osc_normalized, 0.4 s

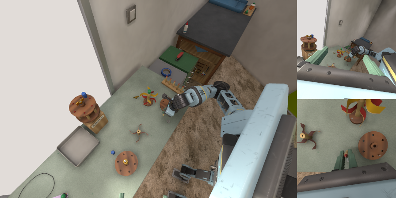R 414 -355 920, 33 -5 -94, -8 -100 2, 13. L 399 118 1297, 28 -95 -12, -95 -29 10, 110. Base. Camera 424 75 1757, 13 -50 -86, -94 -34 5

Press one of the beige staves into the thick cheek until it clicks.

[0.235, 0.530, 0.040, -0.006, 0.002, 0.323, 0.99, 0.000, 0.000, 0.000, 0.000, 0.000, 0.000, -1.00, 0.000, 0.000, 0.000]
